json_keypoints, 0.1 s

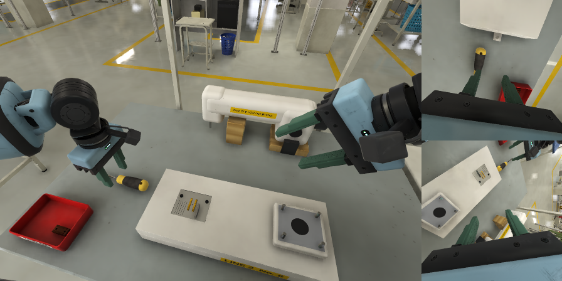R 404 -112 289, 33 56 -76, 38 66 65, 60. L 431 278 123, 0 1 -100, -98 20 0, 46. Base. Head 6 45. Camera 160 8 531, 71 7 -70, 10 -99 0
{"right": {"points": [364.5, -179.2, 380.6, 388.5, -138.1, 263.4, 418.8, -85.5, 315.3]}, "left": {"points": [431.2, 277.2, 242.9, 398.7, 284.9, 122.9, 463.7, 271.3, 122.9]}, "base": [0.0, 0.0, 0.000], "head": [0.100, 0.778]}

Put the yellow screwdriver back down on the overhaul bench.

{"right": {"points": [364.8, -179.1, 380.4, 388.8, -138.0, 263.2, 419.1, -85.4, 315.1]}, "left": {"points": [426.3, 277.3, 252.8, 393.2, 284.9, 133.0, 458.3, 271.4, 132.6]}}
